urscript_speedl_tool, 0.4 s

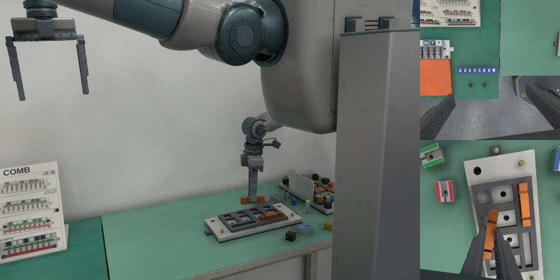R 130 519 1172, -5 100 1, 5 1 -100, 16. L -373 73 822, 0 100 0, 88 0 48, 128. Base. Camera 608, -1 25 97, 100 5 0

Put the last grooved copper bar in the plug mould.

speedl(in_tool([-0.092, 0.166, 0.048, -0.04, -0.03, -0.54]), a=5) # right
rq_move(255) # right
speedl(in_tool([0.000, -0.001, 0.000, 0.00, 0.00, 0.00]), a=5) # left
rq_move(0) # left
set_base([0.000, 0.000, 0.000])
